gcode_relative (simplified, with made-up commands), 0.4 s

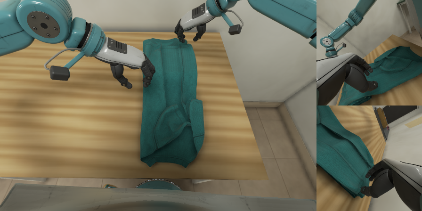R 662 -89 929, 38 -8 -92, 6 100 -7, 29, tips 15 25 124, 21 69 125, 4 69 125. L 422 74 952, 3 -10 -99, -20 97 -11, 30, tips 15 -24 124, 21 -69 126, 4 -69 125. Base. Camera 167 3 1268, 51 2 -86, 5 -100 0

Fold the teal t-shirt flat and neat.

T1 G91 G1 X1.3 Y5.7 Z-4.5 A0.0 B0.0 C0.0 S29.4
T2 G91 G1 X1.2 Y-30.0 Z-5.8 A-0.6 B0.0 C-1.5 S30.2
